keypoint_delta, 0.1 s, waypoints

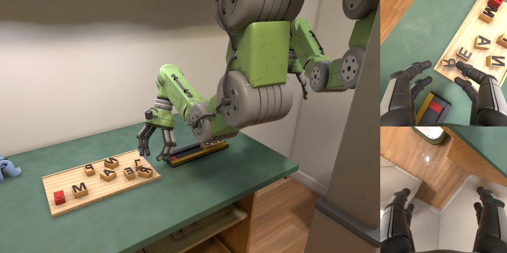R 413 381 1108, -1 100 0, -93 0 37, 126, tips 18 -74 147, 18 74 147, -18 74 147, -18 -74 147. L -118 473 761, -20 88 -43, -89 1 45, 47, tips 18 31 146, 18 -31 147, -18 -31 146, -18 31 146. Base. Camera 552, 0 44 90, 100 0 0

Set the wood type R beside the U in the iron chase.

R500500501500500499500501498 L466510476499495487512496495t500500500i500500500m500500500r500500500 B500500500
